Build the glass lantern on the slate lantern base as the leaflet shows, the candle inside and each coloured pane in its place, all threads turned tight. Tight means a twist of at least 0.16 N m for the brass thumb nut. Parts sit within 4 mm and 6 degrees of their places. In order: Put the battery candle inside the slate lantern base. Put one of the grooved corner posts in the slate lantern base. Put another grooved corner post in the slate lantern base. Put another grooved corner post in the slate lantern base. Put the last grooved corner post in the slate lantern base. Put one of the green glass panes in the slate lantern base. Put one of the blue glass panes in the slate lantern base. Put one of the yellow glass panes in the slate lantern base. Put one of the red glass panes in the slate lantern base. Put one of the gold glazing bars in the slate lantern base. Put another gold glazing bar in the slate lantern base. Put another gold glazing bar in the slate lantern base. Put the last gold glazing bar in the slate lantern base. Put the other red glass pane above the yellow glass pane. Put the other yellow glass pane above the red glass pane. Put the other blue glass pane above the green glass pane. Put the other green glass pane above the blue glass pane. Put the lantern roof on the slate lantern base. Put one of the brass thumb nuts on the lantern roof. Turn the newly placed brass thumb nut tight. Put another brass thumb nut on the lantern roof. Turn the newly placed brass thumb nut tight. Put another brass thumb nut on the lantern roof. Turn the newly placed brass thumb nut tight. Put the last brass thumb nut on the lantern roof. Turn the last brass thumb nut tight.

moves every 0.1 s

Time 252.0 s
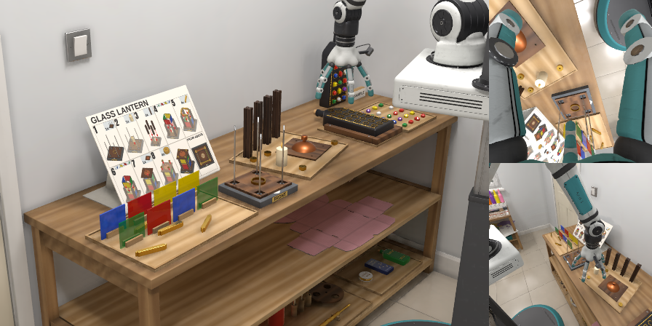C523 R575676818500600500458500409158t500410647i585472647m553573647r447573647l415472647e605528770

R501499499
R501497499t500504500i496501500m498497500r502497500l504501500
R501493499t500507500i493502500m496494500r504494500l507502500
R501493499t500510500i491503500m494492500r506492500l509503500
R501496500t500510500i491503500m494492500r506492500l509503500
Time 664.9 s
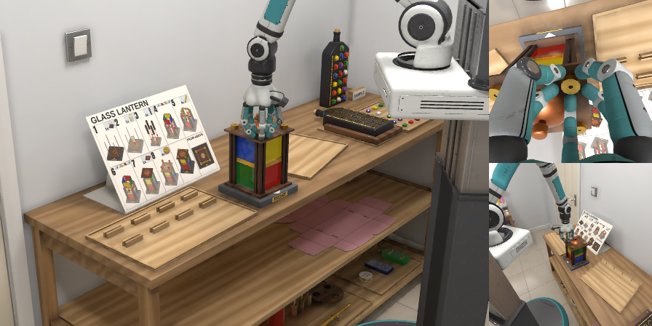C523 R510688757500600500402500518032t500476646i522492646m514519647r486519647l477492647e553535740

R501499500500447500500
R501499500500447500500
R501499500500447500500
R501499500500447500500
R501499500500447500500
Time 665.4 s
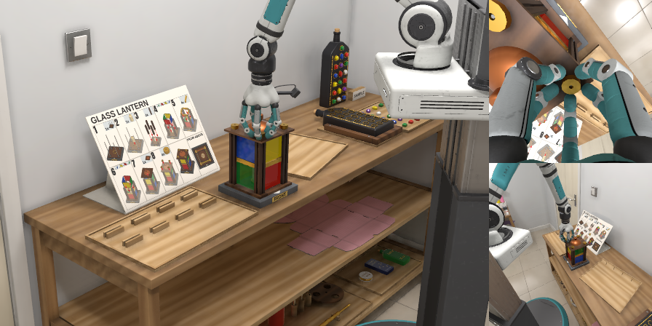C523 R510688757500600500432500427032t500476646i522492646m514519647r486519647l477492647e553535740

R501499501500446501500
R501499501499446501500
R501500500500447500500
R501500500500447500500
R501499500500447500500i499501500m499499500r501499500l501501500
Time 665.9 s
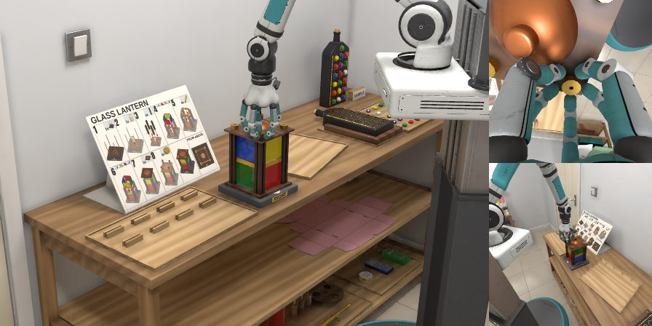C523 R510688757500600500525500403032t500476646i522492646m514519647r486519647l477492647e553535740

R501499500500447500500t500504500i496502500m497496500r503496500l504502500
R501499500500448501500
R501499500500465501500t500504501i495502500m497495500r503496500l505502500
R502499500500486500500t500504501i495502500m497496500r503496500l505502500
Rt500501500i499500499m499498499r501499499l501500499
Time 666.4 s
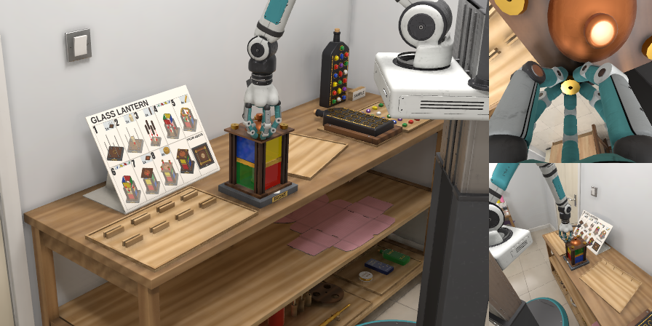C523 R510688757500600500582500443023t500481647i517494647m511515648r488516647l482494647e553535740

Rt500503498i495502497m496494496r504495497l506502497
R501500501500502500500t500507495i490503493m493489492r507490493l511504493
R500499501500518500500t500510494i487504492m491487491r509488492l514505492
R500499501500539500500i488504493
R501499501500551500500
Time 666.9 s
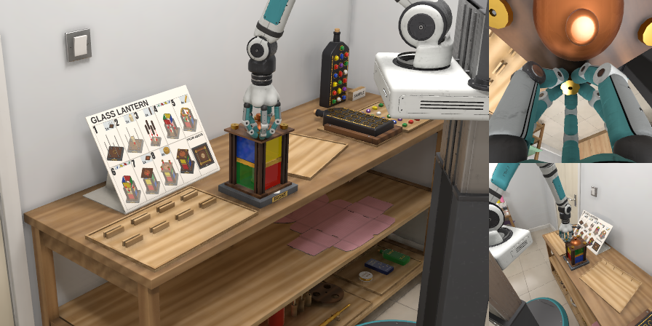C523 R510689757501600499563499422019t500482645i516494645m510514646r490515646l483495646e553535740

R501499501500553500500i489505494r507487492l513503493
R500499501501553500500t500508496
R500498501501553500500r506487492l513502493
R500498501500553500500
R501499501500553500500
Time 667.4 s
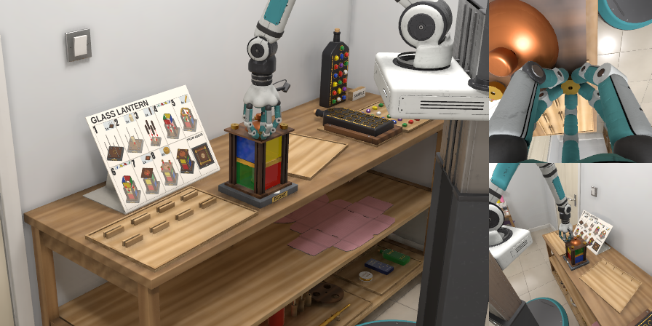C523 R510689757500600500469500405019t500482646i516494645m510514646r490515646l484495646e553535740

R501499501500553500500
R501498501500553500500
R501498501500554500500
R501499501500554500500
R501498501500553500500
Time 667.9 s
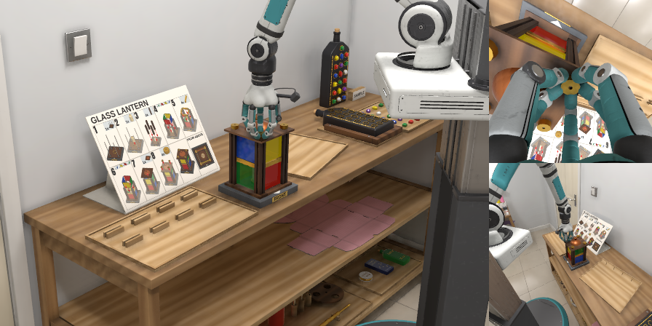C523 R510689757500600499403500475019t500482646i516494645m510514646r490514646l484495646e553535740

R501498501500553500500
R501499501500553500500t500509495i488506493r505487493
R501498501500553500500
R501498501500553500500
R501498501500553500500
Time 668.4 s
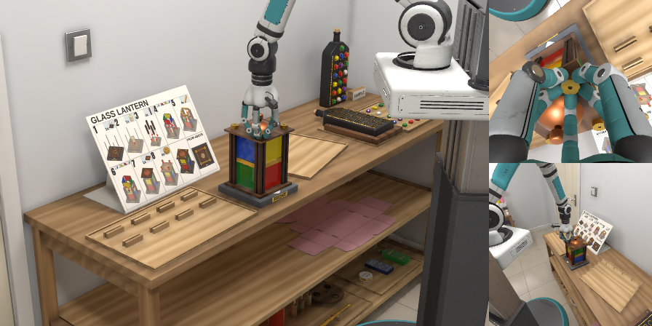C523 R510689757500600500426500567019t500482646i516494645m510514646r490514646l484494646e553535740

R501498501500553500500
R501498501500553500500
R501498501500553500500
R501498501500553500500
R501498501500554500500
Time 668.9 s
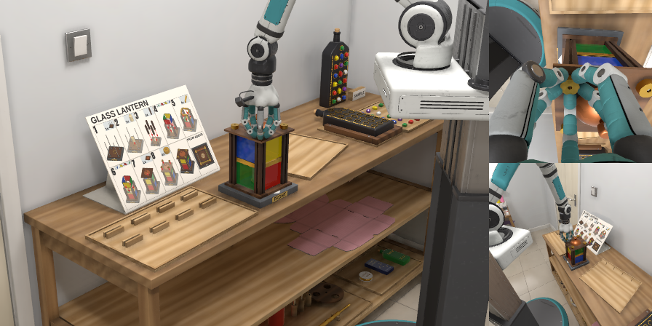C523 R510689757500600500516500599019t500482646i516494645m510514646r489514646l483494646e553535740

R501498501500554500500i489506494m493489493l513505493
R501498500500553500500
R501498500500553500500
R501498500500553500500
R501498500500553500500t500505498i494503497m497494497r503494497l507502497
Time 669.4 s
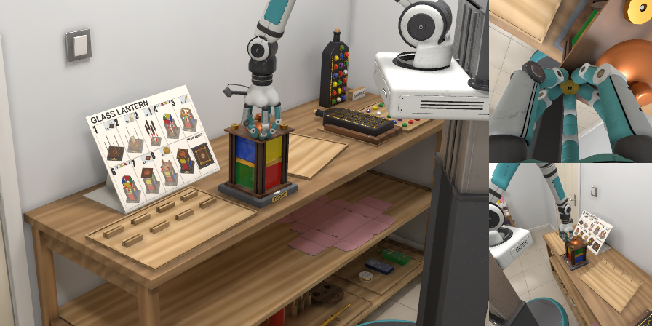C523 R510689757500600500592500540019t500482646i516495645m510514646r489514646l483494646e553535740

R501498500500553500500t500499500i499500500m500499500r500499500l501500500
R501498500500543500500i501500500m500501500r499500500l499500500
R501499500500522500500r499500500
R500499500500506500500t500499499i501500499m500501499r499500499l500499499
Rt500499500i501500499m501501499r499500499l499499499
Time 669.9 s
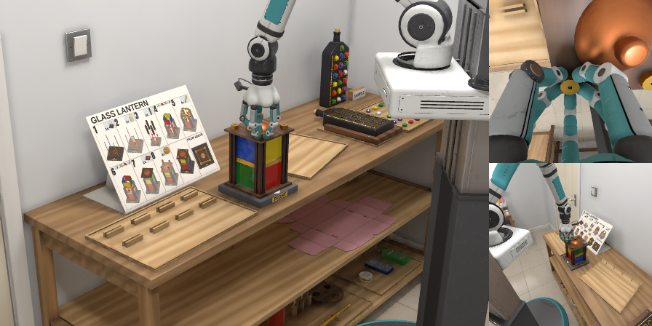C523 R510688757500600500598500482023t500480646i517494646m511516647r488516647l481494646e553535740

R501499500500500500500t500497500i503499499m502502499r498502499l497498499
Ri503499500l497499500
R501499500500490500500
R501500500500469500500i503500501m502502501
R501500500500453500500t500499501r500501501l499500501
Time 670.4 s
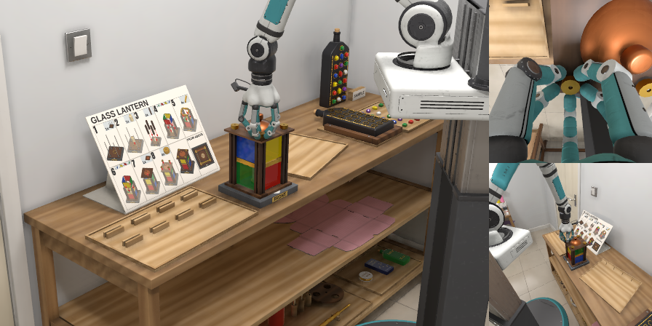C523 R510688757500600500600500502029t500477646i520493645m513518646r486518646l479493646e553535740

R502499500500448500500i502500501r500501501
R501499501500447500500i502499501l499500501
R501499501500447500500t500499500r500501500l499500500
R501499500500447500500
R501499500500447500500
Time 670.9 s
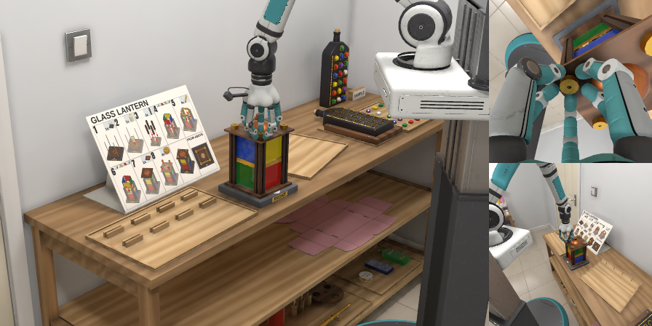C523 R510688757500600500553500585031t500476647i523492646m514519646r486519647l477492647e553535740

R501500500499447501500
R501500500499447500500
R501499500500447500500
R501499500500447500500
R501499500500447500500
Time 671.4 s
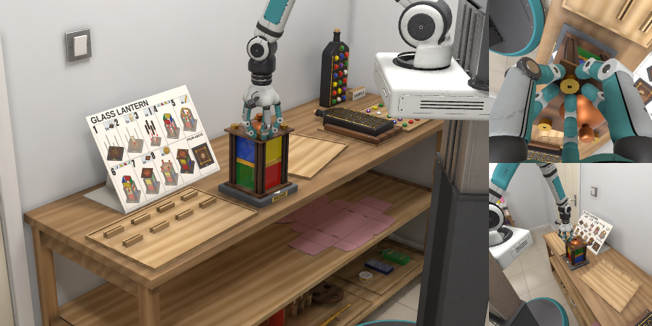C523 R510688757500600500467500594032t500476647i523492646m514519646r486520647l477492646e553535740

R501499500500447500500
R501499500500447501500
R501499500499446501500
R501499501500446500500
R501499501500447500500
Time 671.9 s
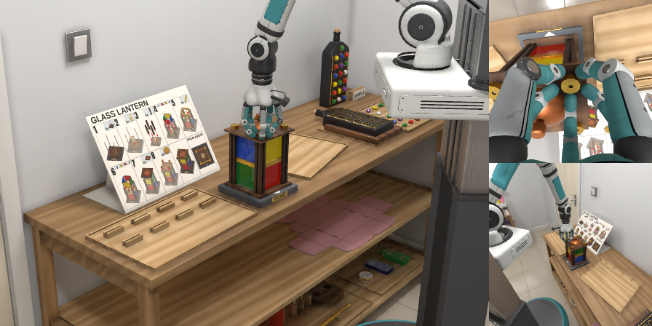C523 R510688757500600500401500513032t500476647i523492646m514519646r486520647l477492646e553535740

R501500500500447500500
R501500500500447500500
R501499500500447500500
R501499500500447500500
R501499500500447501500
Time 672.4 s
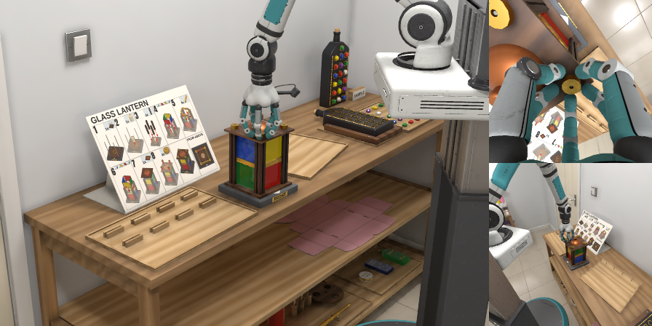C523 R510688757500600500428500431032t500476647i523492646m514519646r486520647l477492646e553535740

R501499500500447501500
R501499500500447500500
R501499500500447500500
R501500500500447500500
R501500500500447500500t500502500i498501500m499499500r501498500l501501500
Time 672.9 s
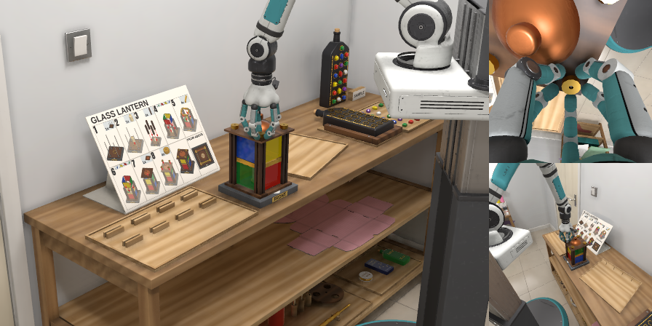C523 R510688757500600500528500404032t500476647i523492646m514519646r486520647l477492646e553535740

R501499500500447501500t500505500i496502500m497496500r503496500l504501500
R501499500500450501500t500505500i495502500
R501499501500469500500t500505500i495502500m497496500r503496500l505501500
R501499500500489500500t500505500i495501500m497496500r503496500l505502500
R501499500t500501500i499500500m499499500r501499500l501500500
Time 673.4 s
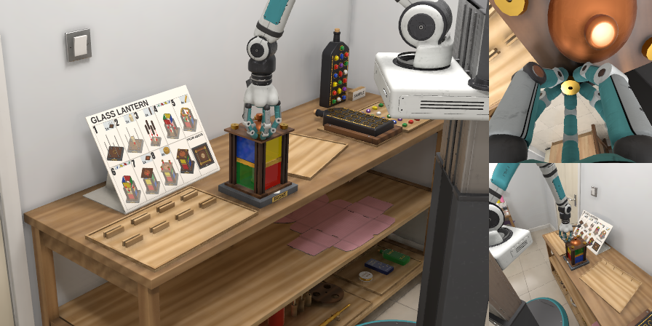C523 R510688757500600500582500443022t500482647i518494647m511516647r489516647l481494647e553535740

Rt500503498i495502497m496495497r504495497l505502497
R501500500500504500500t500507495i489504493m493490493r507490493l510504493
R501500500500522500500t500510494i486505491m491487491r509487491l514505491
R501499501500542500500i487504492l513505492
R501498501500552500500m490489492l512505493
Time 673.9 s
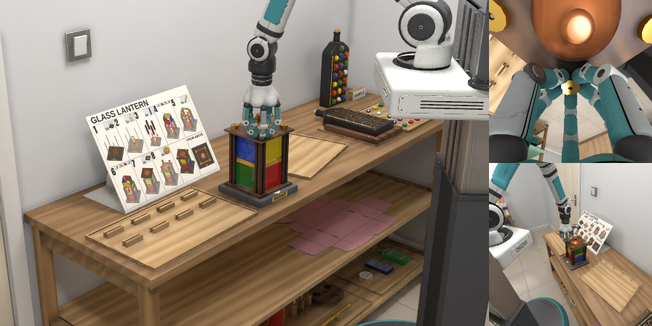C523 R510689757500600500567500426019t500483646i516495646m511514646r490515646l483494645e553535740

R501498500500553500500i488504493
R501498500500553500500
R500498501500553500500
R500498501500553500500
R500498501500553500500
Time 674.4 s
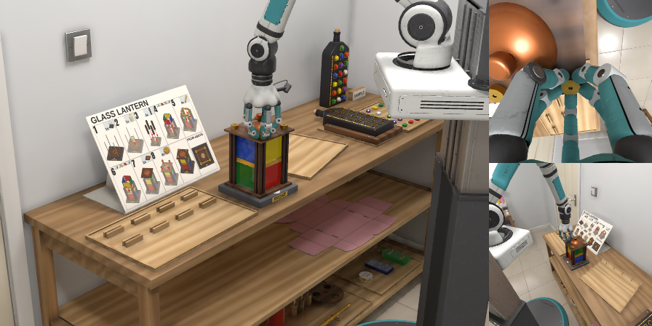C523 R510689757500600499475499403019t500483645i516495646m511514646r490515646l483494645e553535740

R500498501500553500500
R500498501500553500500
R500498501501554500500
R500498501501554500500m489490492l512504494
R500498501500553500500
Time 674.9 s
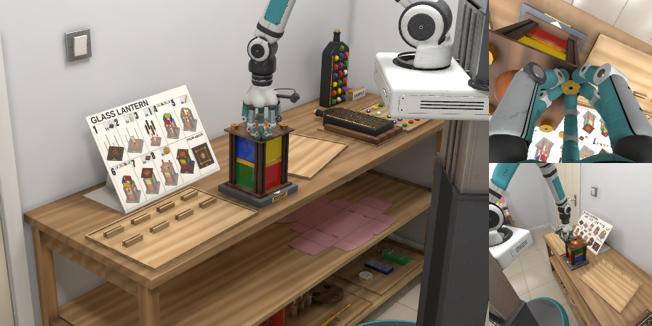C523 R510689757500600500405500469019t500483646i516495646m511513646r490514646l483494645e553535740

R500498501500553500500
R500498501500553500500
R500498501500553500500
R501498502500553500500
R501498502500553500500
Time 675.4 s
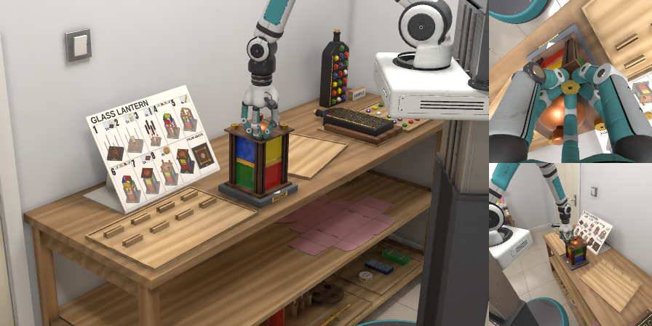C523 R510689757500600500428501570018t500483646i516495646m511514646r490514646l484493646e553535740

R501498501500553500500
R501498501500553500500
R501498501500553500500
R501498501500554500500
R501498501501554500500
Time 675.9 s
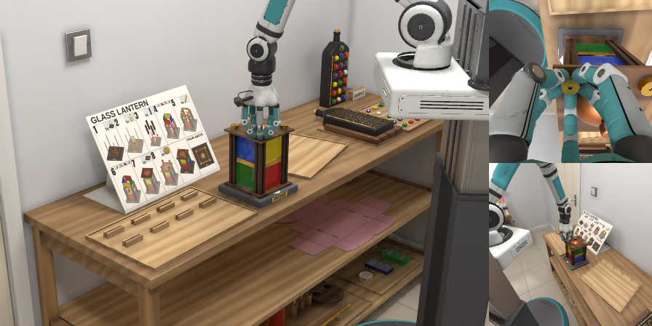C523 R510689757500600499520501598018t500483646i516495646m511514646r490514646l483493646e553535740

R501498501501553500500m489491492r507489493l511506493
R501498501500553500500
R501498501500553500500
R501498501500553500500t500508496i489503494m490491493r507490493l511505494
R501498501500553500500t500504498i495501497m496496497r504495497l505503497
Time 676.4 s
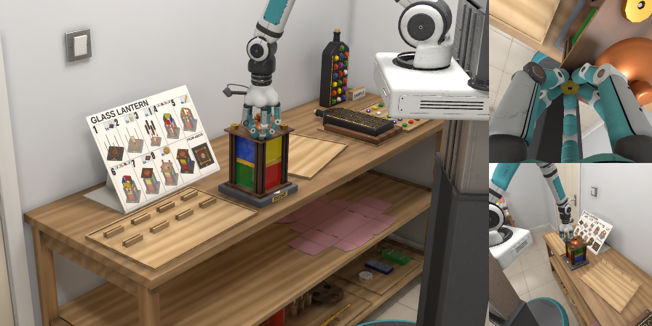C523 R510689757500600499593500537019t500483646i516495645m510514646r489514646l483493646e553535740

R501498500500553500500t500499500i501500500m501500500r501500500l501500500
R501498500501539500500i501500500r500501500l499500500
R501498500501518500500t500499500i501500500m500501500
Rt500499500i501500500r499500500
Rt500498500i502499500m500502500r499500500l498499500
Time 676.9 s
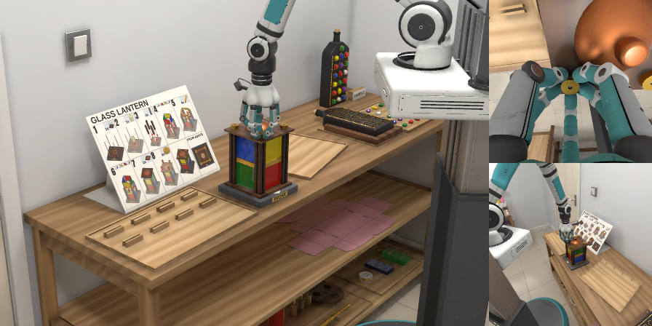C523 R510688757500600500598500482023t500481646i517494646m512515647r489516647l481493646e553535740

Rt500497500i503499500m501503499r497502499l497499500
Ri503499500m502503499
R501499500500496500500
R501499500500478500500t500498500i502499500r499502500l499500500
R501499500499458500500i502499501m501501501l499500500
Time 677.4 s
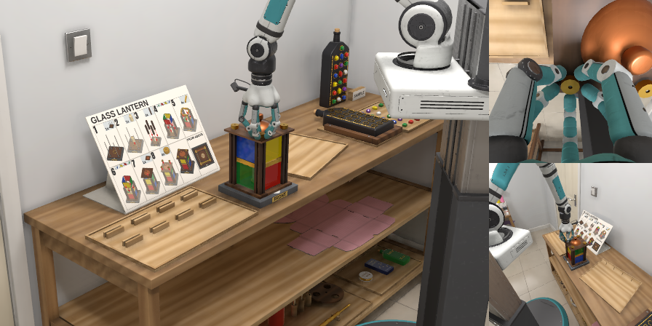C523 R510688757500600500600500504030t500477646i521493646m514519646r486519646l478492646e553535740

R501500500499449500500r500501501
R501500501500447501500i502500501
R501499501500447501500l499500500
R502499500500447500500
R501499500500447500500
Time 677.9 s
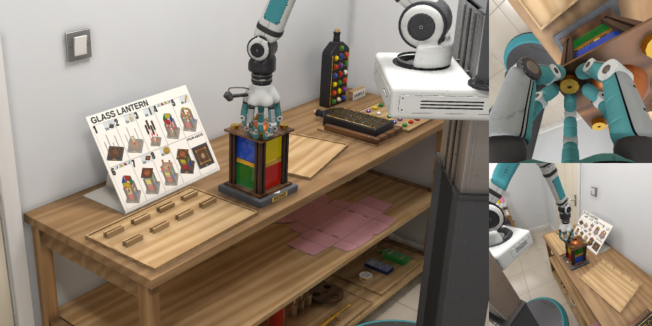C523 R510688757500600500551500586032t500476646i523493647m514519647r486519647l477492646e553535740

R501499500500447500500
R501499500500447500500
R501499500500447500500
R501499500499447500500
R501500500499447500500
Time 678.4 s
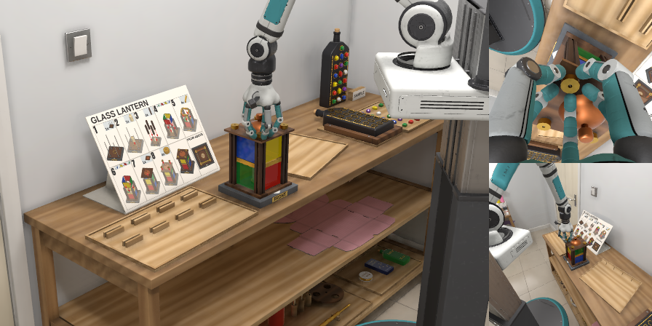C523 R510688757500600500456501590032t500476646i523493647m514519647r486519647l477492646e553535740

R501500501500447501500
R501499501500447501500
R501499500500447500500
R501499500500447500500
R501499500500447500500
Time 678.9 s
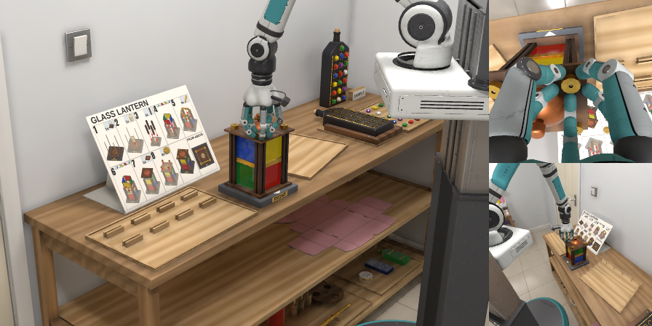C523 R510688757500600500401500512032t500476646i523493647m514519647r486519647l477492646e553535740

R501499500500447500500
R501499500500446500500
R501500500500447500500
R501500500500447501500
R501499500500447501500
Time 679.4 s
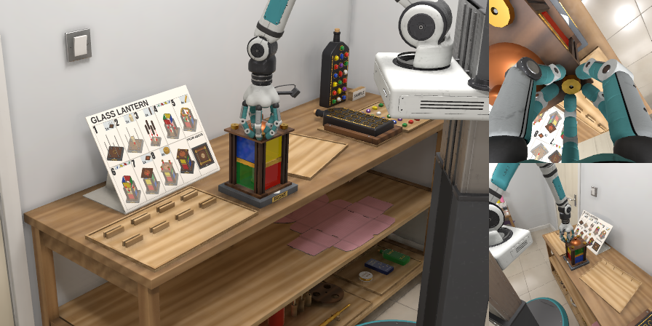C523 R510688757500600500436500423032t500476646i523493647m514519647r486519647l477492646e553535740

R501499500500447500500
R501499500500447500500
R501499500500447500500
R501499500500447500500
R501499500500447500500i499500500r501499500
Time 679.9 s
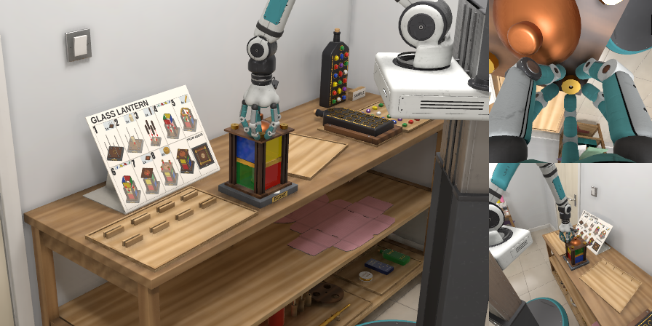C523 R510688757500600500530500405032t500476646i523493647m514519647r486519647l477492646e553535740

R501499500500447501500t500503500i496501500m497497500r503496500l503501500
R501499500500447501500t500504500i495501500m497496500l504502500
R501499501500460500500i495502500m497496500r504496500
R501500501500482500500t500504501i495502500m497496500r503496500l504502501
R501500500t500504501m498497500r501499500l504501501
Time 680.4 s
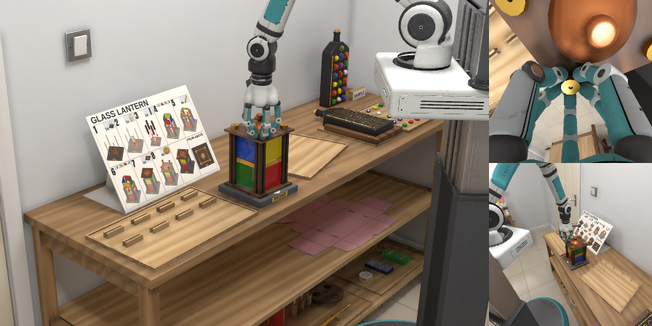C523 R510688757500600500582500443022t500481647i518494647m511515647r488516648l481494647e553535740

Rt500500499i497501499m499498499r503497498l501500499
Rt500504497i490503495m494492495r507491494l508502495
R501500500500513500500t500510493i483506489m490486490r512484489l516505490
R501499500500533500500t500514492i478508485m487482486r515480485l521507487
R501498501500546500500i478508485m486482486r515481485l521507486
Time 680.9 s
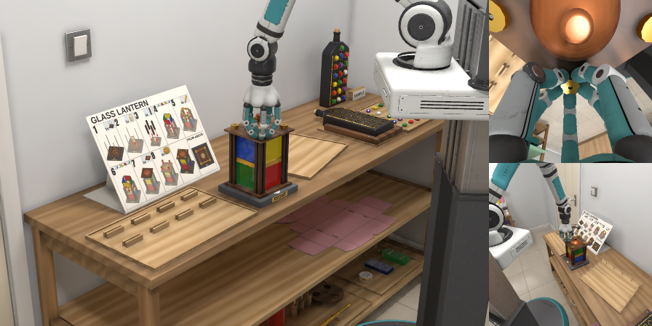C523 R510689757500600500560500420018t500483645i516494646m510513646r489513647l483495646e553535740

R501498501500549500500i478509485
R500498501500550500500l521505486
R500498501500550500500r516481485l521505487
R500498501500550500500i479510485
R500498501500550500500
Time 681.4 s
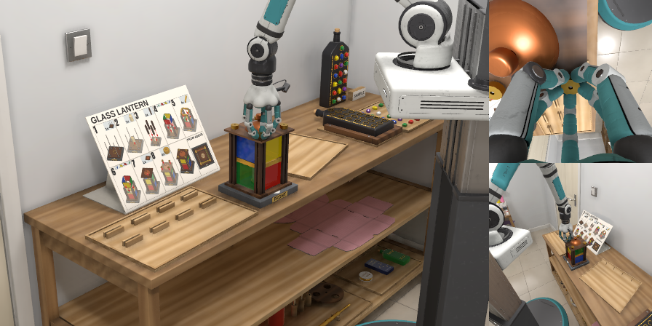C523 R510689757500600499471499404018t500484645i516493646m510513646r489514646l483495645e553535740

R500498501500550500500
R500498501501550500500
R500498501501550500500
R500498501500549500500i479511485m485483486l520504488
R500498501500550500500
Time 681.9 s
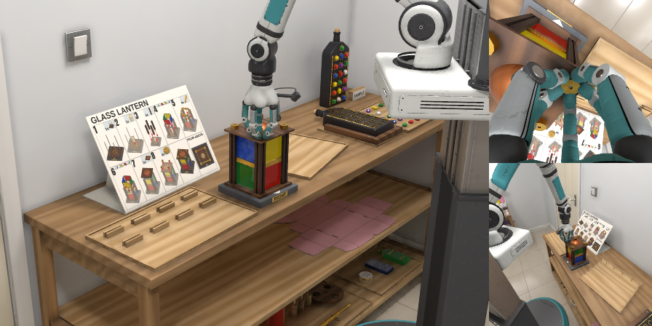C523 R510689757500600500406500466018t500483645i516493646m511513646r489513646l484495645e553535740

R500498501500550500500
R501498501500550500500
R501498501500550500500
R501498501500550500500
R501498501500550500500
